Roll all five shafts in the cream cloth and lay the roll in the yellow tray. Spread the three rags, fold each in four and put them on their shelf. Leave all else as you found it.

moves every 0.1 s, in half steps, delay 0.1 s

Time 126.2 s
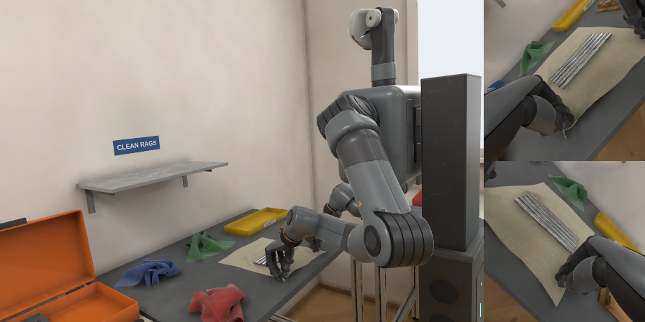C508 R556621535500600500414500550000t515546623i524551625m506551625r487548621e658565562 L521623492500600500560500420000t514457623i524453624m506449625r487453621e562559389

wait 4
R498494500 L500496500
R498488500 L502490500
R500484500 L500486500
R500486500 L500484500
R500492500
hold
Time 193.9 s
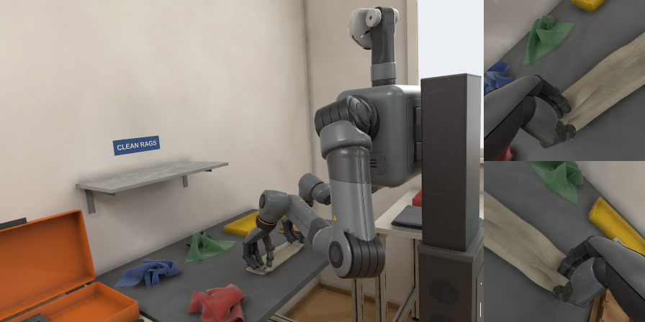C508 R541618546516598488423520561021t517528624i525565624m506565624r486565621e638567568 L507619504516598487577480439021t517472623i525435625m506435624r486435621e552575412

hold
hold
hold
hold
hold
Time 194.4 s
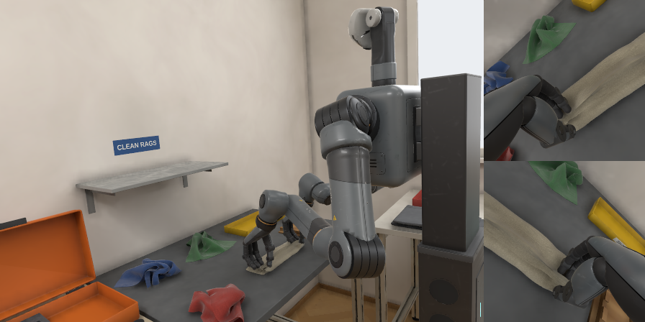C508 R541618546516598488423520561021t517528624i525565624m506565624r486565621e638567568 L507619504516598487577480439021t517472623i525435625m506435624r486435621e552575412

R506500496494502496500 L506502496494500496500
R512500491490502490500 L512502491490500490500
R517502485490500490500 L517502487492500490500
R519502483494500492500 L519502485494500492500
R523502481 L523502483
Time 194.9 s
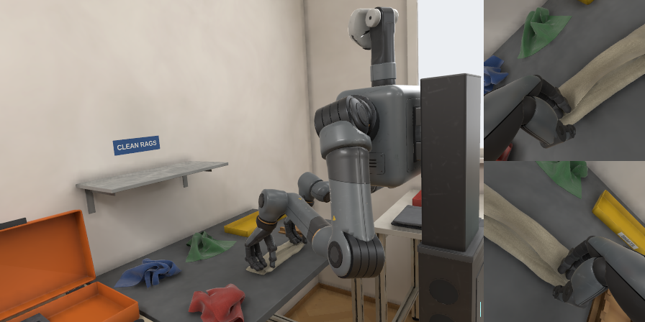C508 R544618544522596482425529560021t517528624i525565625m506565624r486565621e639567567 L511619501522596482575471440021t517472623i525435625m506435624r486435621e552575412

R523502481 L523500481
R523502481 L523500481
R523502481 L523502483
R523504483e516498501 L521502485
R519502485 L519500487
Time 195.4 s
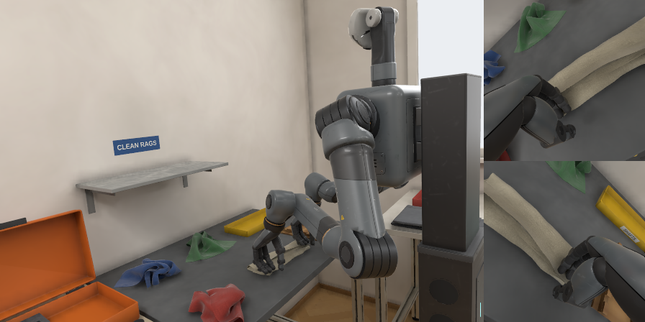C508 R551618538522596482425529560021t517528624i525565625m506565624r486565621e643567566 L517620496523596482575471440021t517472623i525435625m506435624r486435621e557573407

R517500487 L515496487
R516498489i500499500 L512494489
L508496494
hold
R500502500
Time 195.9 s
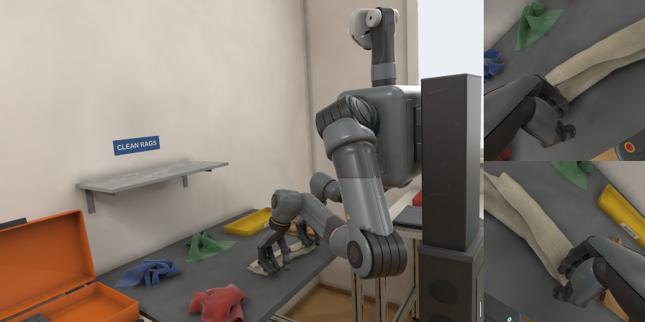C508 R553617537522596482426529560021t517528624i525565625m506565624r486565621e645567565 L519619494523596482575471440021t517472623i525435625m506435624r486435621e559571405

L500500500
Ri500500501
hold
hold
Ri500501500
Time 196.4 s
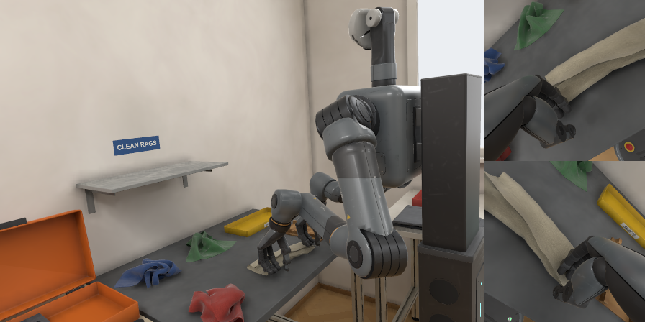C508 R553617536523596482426529560020t517528624i525564625m506565624r486565621e645567565 L520619494523596481575471440021t517472623i525435625m506435624r486435621e559571405

hold
hold
Ri500502500
hold
hold
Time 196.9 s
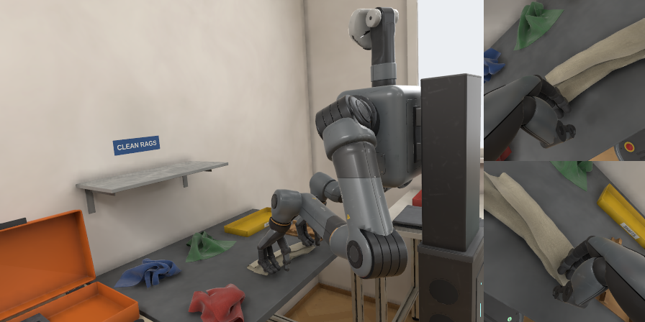C508 R553617536523596482426529560021t517528624i525564625m506565624r486565621e645567565 L520619494523596481575471441021t517472623i525435625m506435624r486435621e559571405

hold
L500498500
R500496500 L498482498502500502500
R500490500i500502500 L494466496504502504500
R500482500 L486462497508510508500
